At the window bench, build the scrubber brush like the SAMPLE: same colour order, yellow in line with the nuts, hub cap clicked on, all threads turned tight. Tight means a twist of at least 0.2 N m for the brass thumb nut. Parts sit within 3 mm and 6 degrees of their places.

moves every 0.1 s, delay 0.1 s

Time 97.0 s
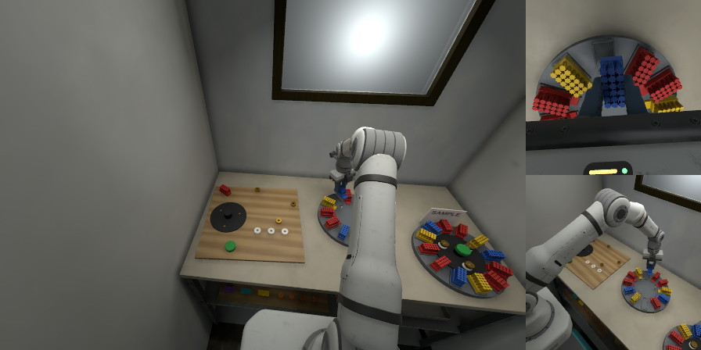C543 R593678419514599500590487542025e564569344

hold
R501509499
R501518499
R500523500
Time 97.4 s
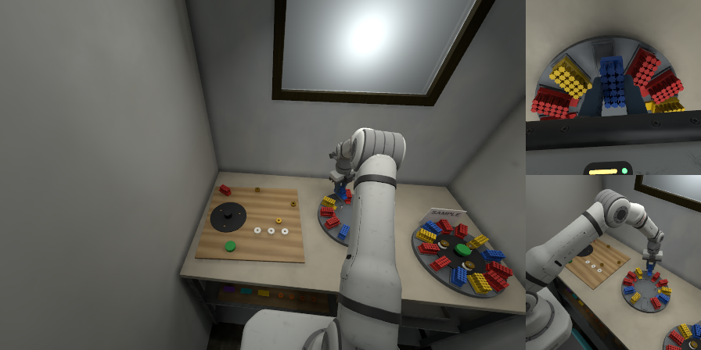C543 R593680419514599500590487542025e564569344

R497522501
R492517502
R490511504500500501500
R494507503500500507500
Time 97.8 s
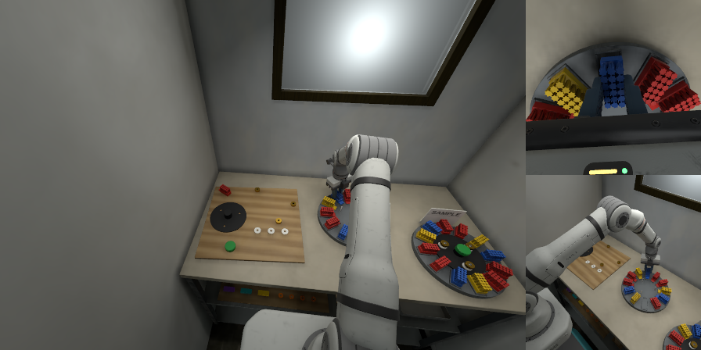C543 R591689419514599500590487542025e564575347

R501505500500500513500
R501504500500500511500
R501502500500500504512
hold
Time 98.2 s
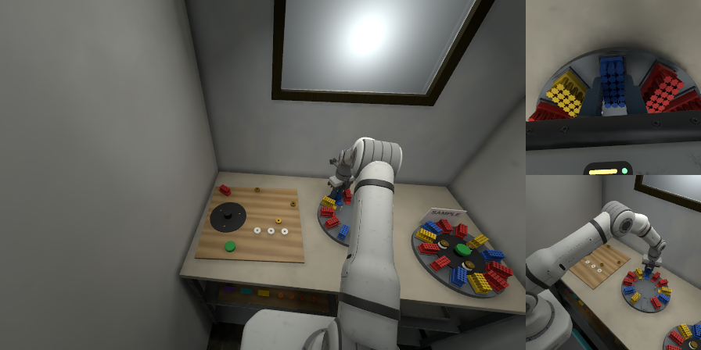C543 R591690420500600500591500542025e568578347

R501500500
hold
hold
hold
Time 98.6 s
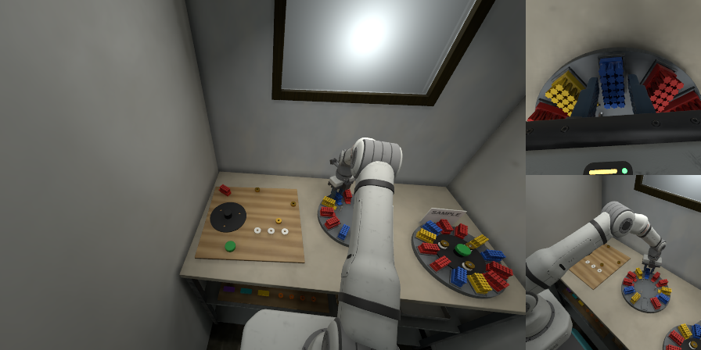C543 R591690420501600500591499542037e568578347

hold
hold
hold
R500491499
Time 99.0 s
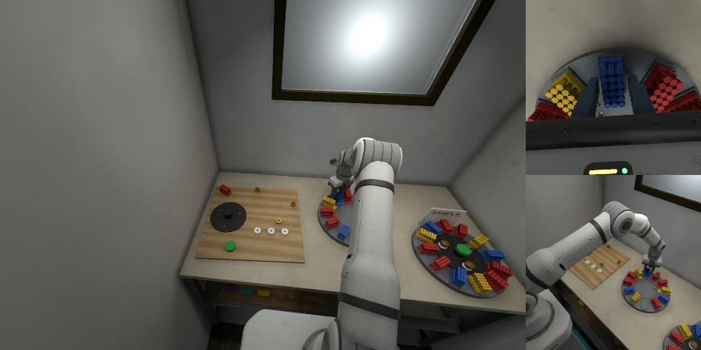C543 R591690420501600500591499542037e568578347

R499483499
R494480500
R486484501
R471487503500499500500
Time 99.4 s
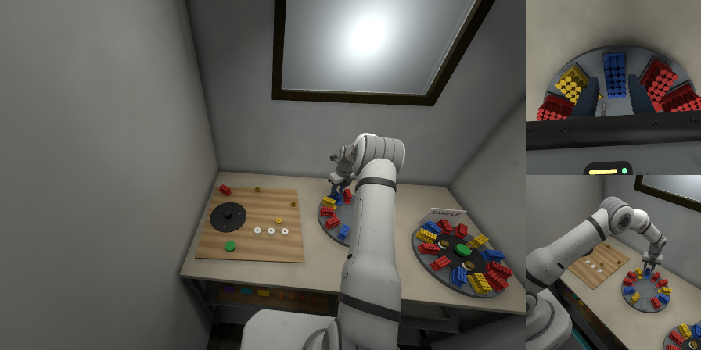C543 R589684420501600500591499542037e567574346

R458489504501497500500
R445491505501495501500
R438493506501495501500
R435495506501494501500
